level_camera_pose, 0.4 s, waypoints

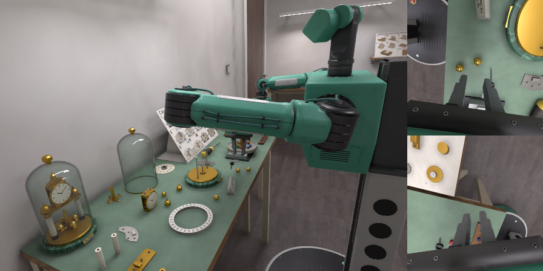R 334 427 1455, 0 100 0, 100 0 -1, 16. L 127 437 967, 1 100 3, -90 0 44, 29. Base. Camera 1383, -2 34 94, 100 7 0
R584607614500600500600500499016 L532609492501600503410500544029 B500500500

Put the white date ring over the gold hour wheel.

L506612459504600506412501547029
